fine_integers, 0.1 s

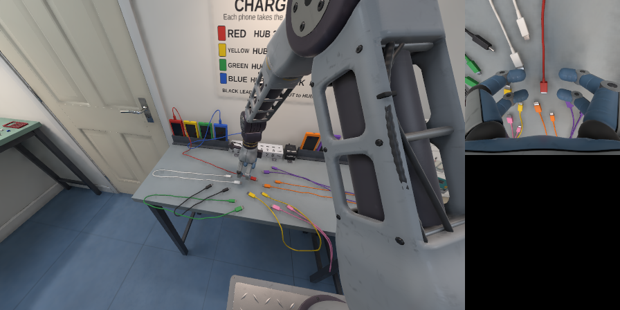R 750 209 886, -5 2 -100, 97 -23 -5, 46, tips 18 -31 131, 18 31 131, -18 31 130, -18 -32 130. Base. Head 9 42. Camera 282 203 1415, 73 11 -67, 15 -99 0
75038,20853,88623,-24313,-19218,441,4643,1845,-3109,13061,1842,3135,13070,-1842,3088,13037,-1842,-3152,13043,0,0,0,1510,7399

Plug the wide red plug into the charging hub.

75088,20898,88415,-24315,-19216,437,4548,1845,-3008,13061,1842,2926,13069,-1842,2934,13041,-1842,-2991,13039,-1,0,-4,1499,7400
